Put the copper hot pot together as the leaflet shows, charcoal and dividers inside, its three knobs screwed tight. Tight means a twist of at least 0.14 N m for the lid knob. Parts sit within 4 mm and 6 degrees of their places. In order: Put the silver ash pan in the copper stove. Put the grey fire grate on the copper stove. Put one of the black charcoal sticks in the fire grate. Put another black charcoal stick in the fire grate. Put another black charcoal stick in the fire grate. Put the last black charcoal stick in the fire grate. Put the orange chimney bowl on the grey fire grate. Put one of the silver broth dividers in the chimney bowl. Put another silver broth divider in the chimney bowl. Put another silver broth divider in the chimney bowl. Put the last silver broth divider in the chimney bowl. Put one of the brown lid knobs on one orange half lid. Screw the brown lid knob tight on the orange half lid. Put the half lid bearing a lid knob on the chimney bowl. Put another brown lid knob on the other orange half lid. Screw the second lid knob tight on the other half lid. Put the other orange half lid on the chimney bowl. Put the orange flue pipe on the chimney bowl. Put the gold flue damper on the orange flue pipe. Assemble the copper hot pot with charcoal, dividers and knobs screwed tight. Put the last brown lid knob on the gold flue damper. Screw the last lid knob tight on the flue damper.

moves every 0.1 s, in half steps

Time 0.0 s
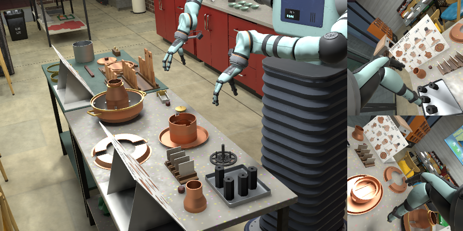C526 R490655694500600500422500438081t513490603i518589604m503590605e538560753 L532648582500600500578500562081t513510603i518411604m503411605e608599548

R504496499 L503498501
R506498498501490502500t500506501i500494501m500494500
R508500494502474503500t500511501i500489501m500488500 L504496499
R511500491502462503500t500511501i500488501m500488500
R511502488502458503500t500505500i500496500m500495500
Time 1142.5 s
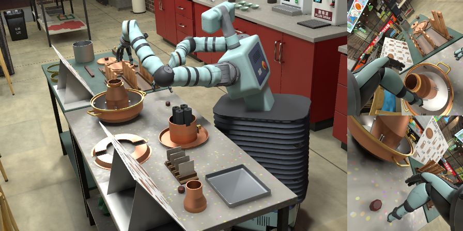C526 R470714770500600500405500533081t513489603i518589604m504590605e512672834 L430659735501600500564500423081t513511603i518411604m503410606e480656666

hold
hold
hold
hold
hold
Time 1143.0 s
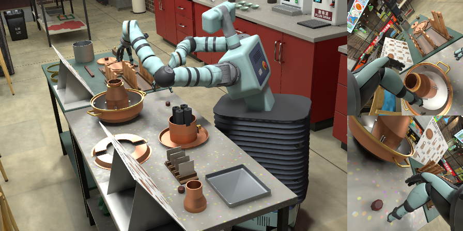C526 R470714769500600500405500533081t513489603i518589604m504590605e512672834 L431659734501600500564500423081t513511603i518411604m503410606e480656666

hold
hold
hold
B505495500
B515485500
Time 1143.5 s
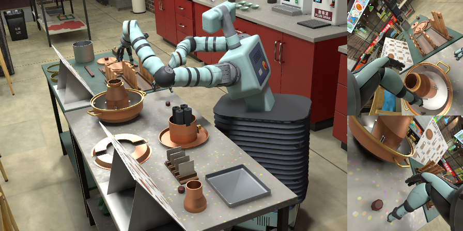C526 R470714769500600500405500533081t513489603i518589604m504590605e512672835 L431659734500600501564500423081t513511603i518411604m503410606e479656667

B524477500
B525475499
B519481499
hold
hold
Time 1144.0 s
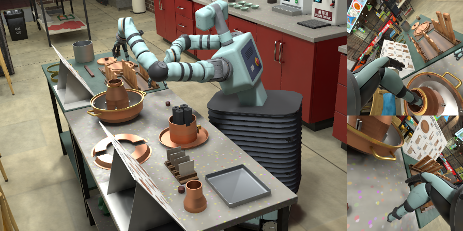C526 R463715785501600499406501533081t513489603i518589604m504590605e507672848 L424659751501600500564499423081t513511603i518411604m503410606e474656680

hold
hold
hold
hold
hold
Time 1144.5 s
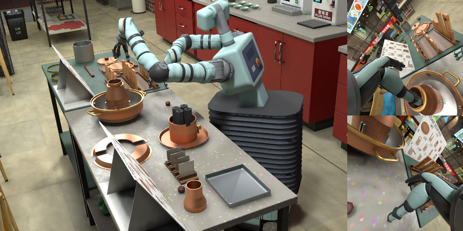C526 R464714784500600500406500533081t513489603i518589604m504590605e507672848 L425659749501600500564500423081t513511603i518411604m503410606e474656680

hold
hold
hold
hold
hold
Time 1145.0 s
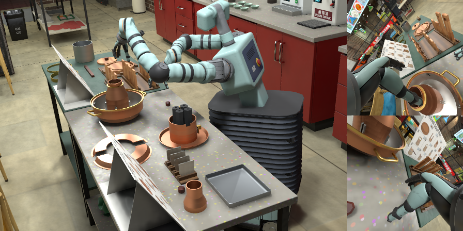C526 R464714783500600500406500533081t513489603i518589604m504590605e507672848 L425659748501600500564500423081t513511603i518411604m503410606e474656680

hold
hold
hold
hold
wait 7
B499501500
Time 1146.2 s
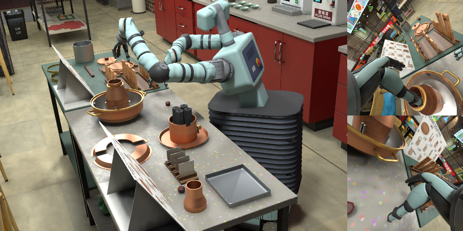C526 R464714783500600500406500533081t513489603i518589604m504590605e507672848 L425659748501600501564500423081t513511603i518411604m503410606e474656680

B493508501
B483517502
B477523503
B478523503
B486515502
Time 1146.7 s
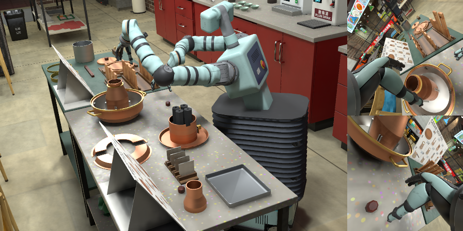C526 R469713770500600500405500532081t513489603i518589604m504590605e511672835 L430658734500600501565501424081t513511603i518411604m503410606e479655667

hold
hold
hold
hold
hold
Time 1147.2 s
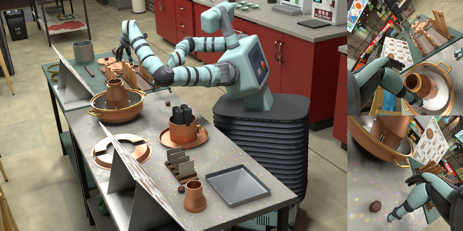C526 R469714770500600499405500532081t513489603i518589604m504590605e511672834 L430659734501600500565500424081t513511603i518411604m503410606e480656666

hold
hold
hold
hold
hold
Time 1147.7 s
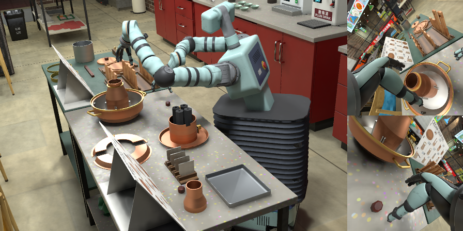C526 R469714769500600500405500532081t513489603i518589604m504590605e511672834 L430659734501600500565500424081t513511603i518411604m503410606e480656666

hold
hold
B501499500
B508492499
B517482498
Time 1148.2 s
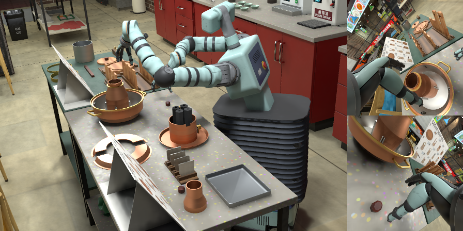C526 R469714770500600500405500532081t513489603i518589604m504590605e510672836 L430658734500600501565501424081t513511603i518411604m503410606e479656668

B523475498
B522476498
B515485498
hold
hold
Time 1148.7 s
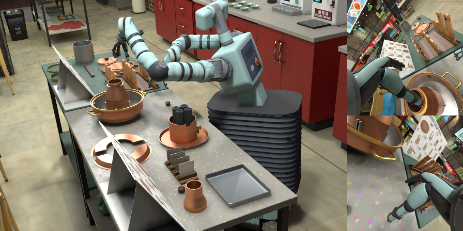C526 R463714785500600499405501533081t513489603i518589604m504590605e506672848 L424659751501600500564499423081t513511603i518411604m503410606e474655680

hold
hold
hold
hold
hold
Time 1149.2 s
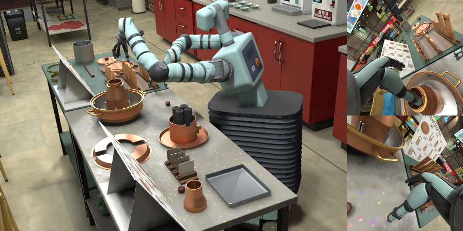C526 R464714784500600500406500533081t513489603i518589604m504590605e507672848 L424659749501600500564500423081t513511603i518411604m503410606e473656680

hold
hold
hold
hold
hold
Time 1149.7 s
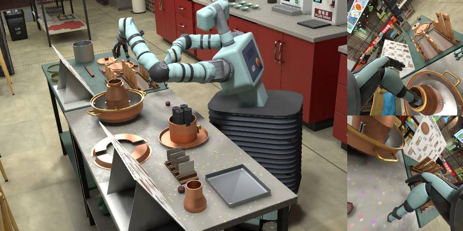C526 R464714784500600500405500533081t513489603i518589604m504590605e507672848 L425659749501600500564500423081t513511603i518411604m503410606e474656680

hold
hold
hold
hold
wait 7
B496504500
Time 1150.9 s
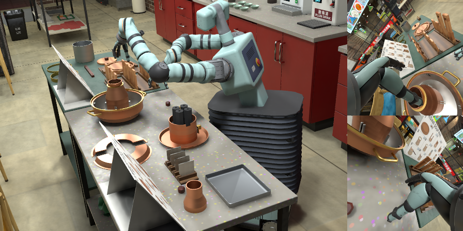C526 R464714784500600500405500533081t513489603i518589604m504590605e506672848 L425659748501600501564500423081t513511603i518411604m503410606e474656680

B487513500
B478521500
B475524500
B480521500
B490511500
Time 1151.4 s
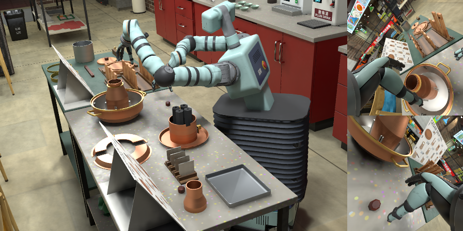C526 R470713769500600501405499533081t513489603i518589604m504590605e512672835 L431658733500600501564501423081t513511603i518411604m503410606e479655667

hold
hold
hold
hold
hold
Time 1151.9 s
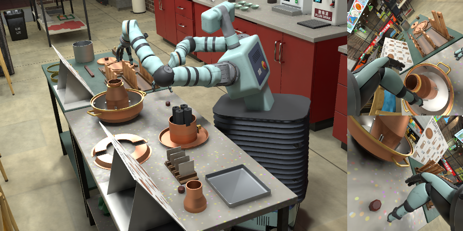C526 R469714770500600500405500533081t513489603i518589604m504590605e512672834 L430659735501600500564500423081t513511603i518411604m503410606e479656666

hold
hold
hold
hold
hold
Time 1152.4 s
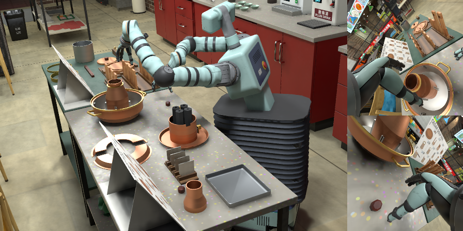C526 R469714770500600500406500533081t513489603i518589604m504590605e512672834 L430659735501600500564500423081t513511603i518411604m503410606e479656666

hold
hold
hold
B506494501
B516485501
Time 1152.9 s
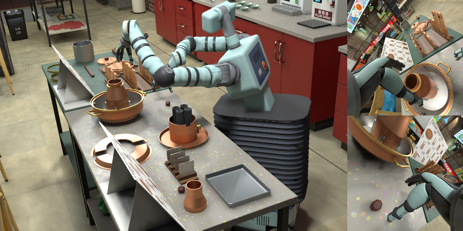C526 R469714770500600500405500533081t513489603i518589604m504590605e512672836 L430658735500600501564501423081t513511603i518411604m503410606e479656668

B524478502
B524477502
B517483501
hold
hold
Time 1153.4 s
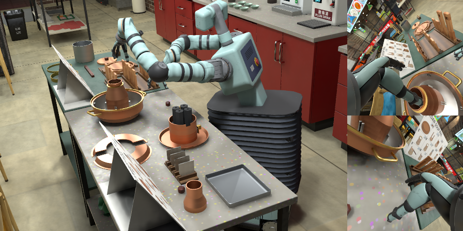C526 R463715784501600499405501532081t513489603i518589604m504590605e506672847 L424659749501600500565499424081t513511603i518411604m503410606e474655679

hold
hold
hold
hold
hold
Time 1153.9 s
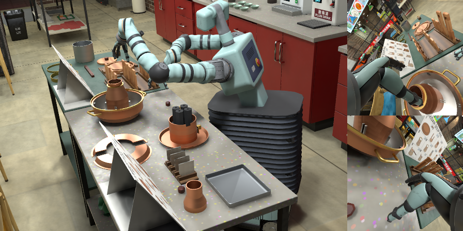C526 R463714783500600500405500532081t513489603i518589604m504590605e506672847 L424659748501600500565500424081t513511603i518411604m503410606e474656679

hold
hold
hold
hold
hold
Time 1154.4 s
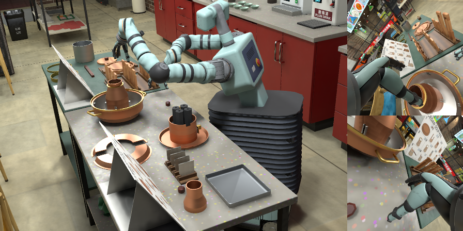C526 R464714782500600500405500532081t513489603i518589604m504590605e506672847 L425659747501600500565500424081t513511603i518411604m503410606e474656679

hold
hold
hold
hold
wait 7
B499501500
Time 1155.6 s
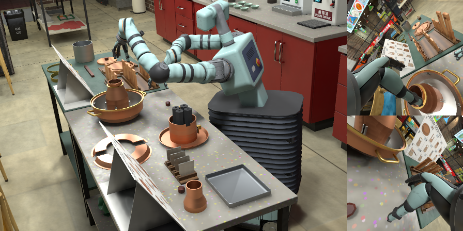C526 R464714782500600500405500532081t513489603i518589604m504590605e506672847 L425659747501600501565500424081t513511603i518411604m503410606e474656679

B492507500
B482517500
B476524499
B477523499
B484516500
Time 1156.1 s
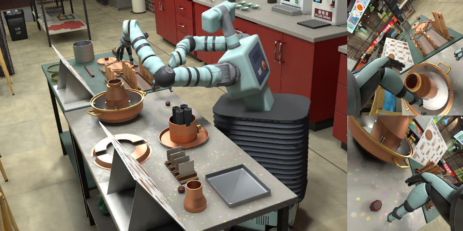C526 R470713768500600501405499532081t513489603i518589604m504590605e511672835 L431658732500600501564501424081t513511603i518411604m503410606e479655667

hold
hold
hold
hold
hold
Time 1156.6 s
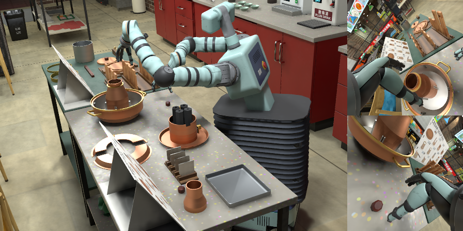C526 R469714769500600500405500532081t513489603i518589604m504590605e512672833 L430659734501600500564500424081t513511603i518411604m503410606e480656665

hold
hold
hold
hold
hold
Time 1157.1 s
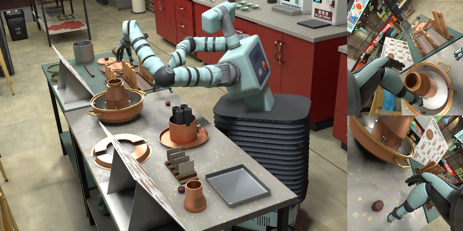C526 R469714769500600500405500532081t513489603i518589604m504590605e512672833 L430659734501600500564500424081t513511603i518411604m503410606e480656665

hold
hold
B501499500
B506493500
B515482499
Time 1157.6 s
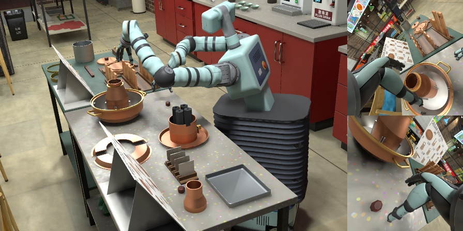C526 R469714770500600501405500532081t513489603i518589604m504590605e511672835 L430659735500600501564501424081t513511603i518411604m503410606e479656667

B521475499
B521475499
B515482499
L507494488
hold
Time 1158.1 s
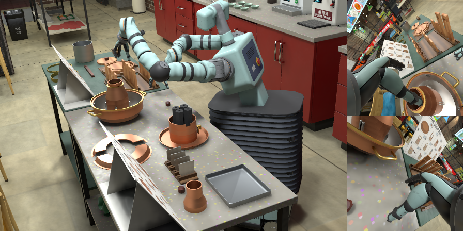C526 R465714784500600499405500533081t513489603i518589604m504590605e508672848 L426659749501600500564500423081t513511603i518411604m503410606e475656680

hold
hold
hold
hold
hold
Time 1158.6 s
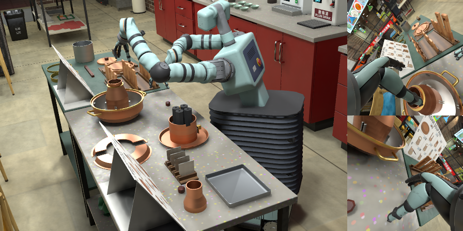C526 R465714783500600500405500533081t513489603i518589604m504590605e508672848 L426659748501600500564500423081t513511603i518411604m503410606e475656680

hold
hold
hold
hold
hold
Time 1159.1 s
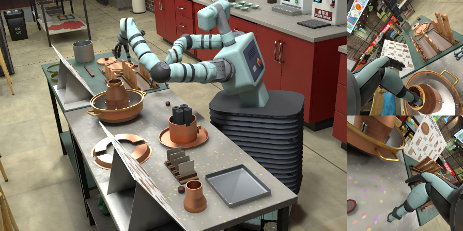C526 R465714783500600500405500533081t513489603i518589604m504590605e508672848 L426659748501600500564500423081t513511603i518411604m503410606e475656680

hold
hold
hold
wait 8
B497503500
B490512500
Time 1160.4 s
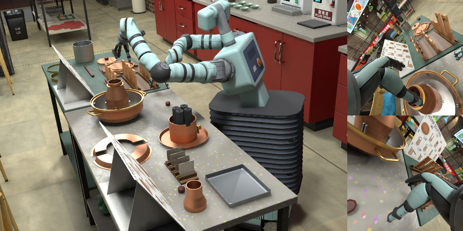C526 R465714783500600500405500533081t513489603i518589604m504590605e508672847 L426659748501600500564500423081t513511603i518411604m503410606e475656679

B481523501
B477527501
B481523501
B490512501
hold
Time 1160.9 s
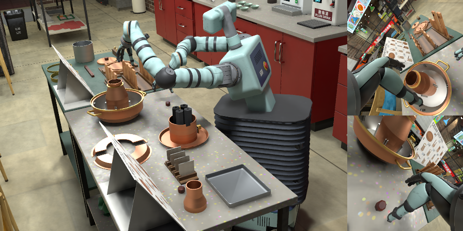C526 R470713766500600501405499532081t513489603i518589604m504590605e512672833 L431658730500600502565501424081t513511603i518411604m503410606e480656665

hold
hold
hold
hold
hold
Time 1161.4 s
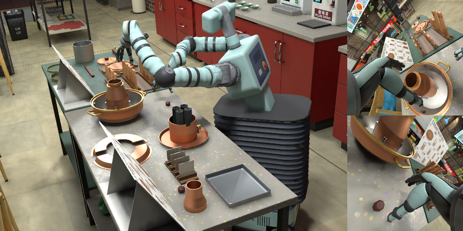C526 R470714768500600500405500532081t513489603i518589604m504590605e512672833 L431659732500600501565500424081t513511603i518411604m503410606e480656665

hold
hold
hold
hold
hold
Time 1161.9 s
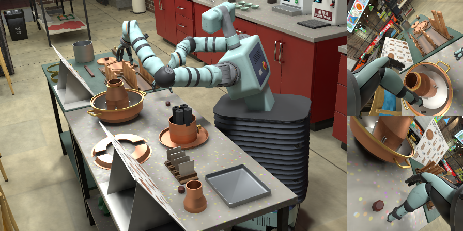C526 R470714768500600500405500532081t513489603i518589604m504590605e512672833 L431659733501600501564500424081t513511603i518411604m503410606e480656665

hold
B502498500
B510491500
B520482499
B526476499
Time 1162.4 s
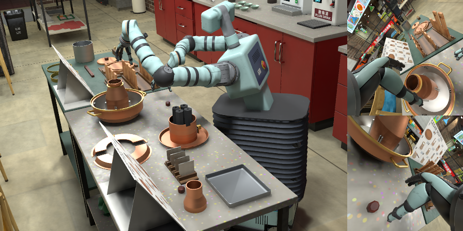C526 R468713771500600501405500532081t513489603i518589604m504590605e510672839 L430658735500600501564501424081t513511603i518411604m503410606e477656671

B525477499
B516486499
hold
hold
hold
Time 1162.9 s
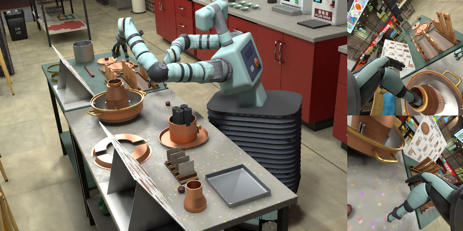C526 R463714783500600500405500532081t513489603i518589604m504590605e505672847 L424658747500600501564500423081t513511603i518411604m503410606e473655679

hold
hold
hold
hold
hold
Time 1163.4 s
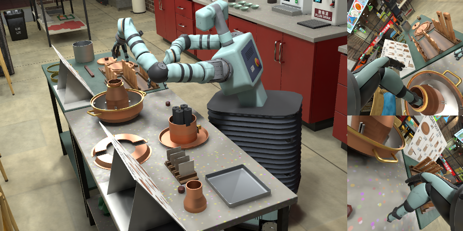C526 R463714783500600500405500533081t513489603i518589604m504590605e506672848 L424659748501600500564500423081t513511603i518411604m503410606e473656680

L504496499
hold
hold
hold
hold
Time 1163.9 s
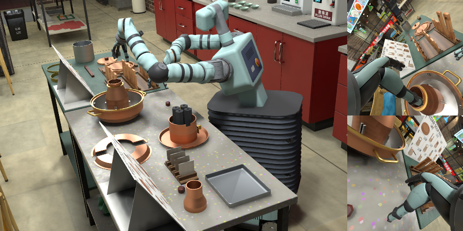C526 R463714783500600500405500533081t513489603i518589604m504590605e506672848 L424659748501600500564500423081t513511603i518411604m503410606e473656680

hold
hold
hold
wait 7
B498501500
B491508500
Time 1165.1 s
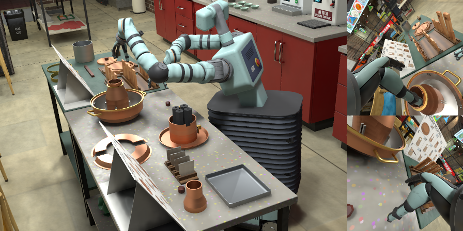C526 R463714783500600500405500533081t513489603i518589604m504590605e506672847 L424659748501600500564500423081t513511603i518411604m503410606e473656679

B480517500
B474522500
B476520501
B485513501
hold
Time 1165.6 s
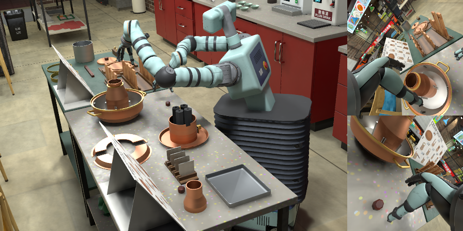C526 R471713768499600501405499532081t513489603i518589604m504590605e512672834 L432658732500600501564501424081t513511603i518411604m503410606e480656666

hold
hold
hold
hold
hold
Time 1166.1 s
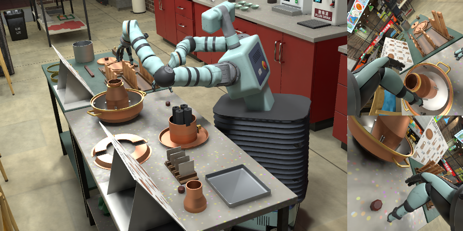C526 R470714769500600500405500532081t513489603i518589604m504590605e512672834 L431659734500600501564500423081t513511603i518411604m503410606e480656666

hold
hold
hold
hold
hold
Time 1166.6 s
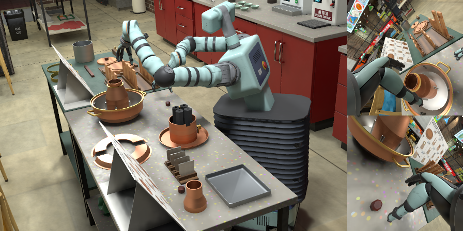C526 R469714770500600500405500532081t513489603i518589604m504590605e512672834 L430659735501600501564500423081t513511603i518411604m503410606e480656666

hold
B501499500
B507494500
B518485500
B525477500
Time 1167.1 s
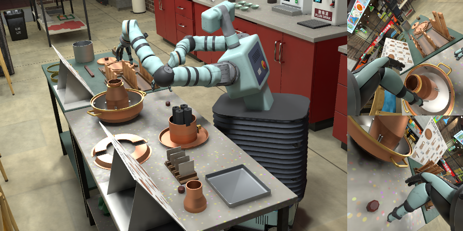C526 R469714771500600500405500532081t513489603i518589604m504590605e510672839 L430658736500600501564501423081t513511603i518411604m503410606e477656671

B525477500
B518484500
hold
hold
hold
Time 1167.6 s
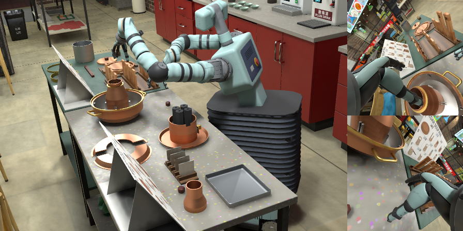C526 R463714783500600500405500532081t513489603i518589604m504590605e505672848 L424658748500600501564500423081t513511603i518411604m503410606e474655679

hold
hold
hold
hold
hold
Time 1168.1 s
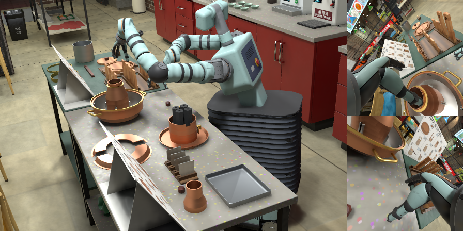C526 R463714784500600500405500532081t513489603i518589604m504590605e506672848 L424659748501600500564500423081t513511603i518411604m503410606e473656680

hold
hold
hold
hold
hold
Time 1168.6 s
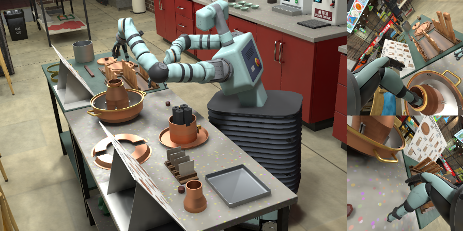C526 R463714783500600500405500532081t513489603i518589604m504590605e506672848 L424659748501600500564500423081t513511603i518411604m503410606e473656680

hold
hold
hold
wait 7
B496504500
B486514500
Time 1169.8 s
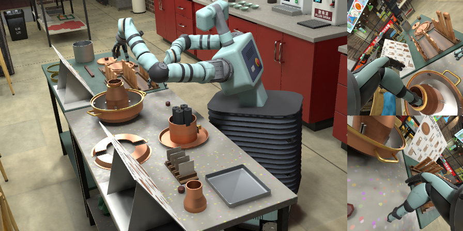C526 R463714783500600500405500532081t513489603i518589604m504590605e506672847 L424659748501600500564500423081t513511603i518411604m503410606e474656679

B477523500
B475526500
B479521500
B489510500
hold
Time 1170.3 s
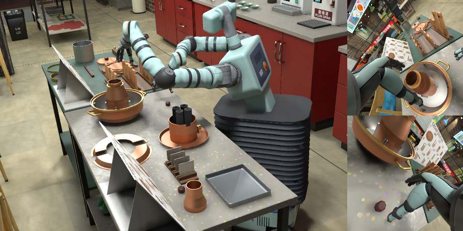C526 R470714767500600501405500532081t513489603i518589604m504590605e512672833 L431659732500600501564501423081t513511603i518411604m503410606e479656665

hold
hold
hold
hold
hold
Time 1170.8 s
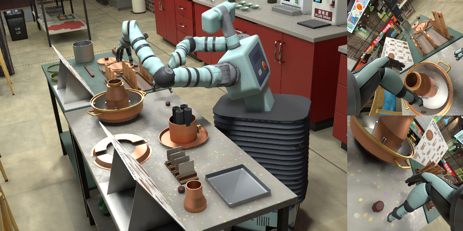C526 R469714768500600500405500532081t513489603i518589604m504590605e511672833 L430659733500600501564500424081t513511603i518411604m503410606e479656665

hold
hold
hold
hold
hold
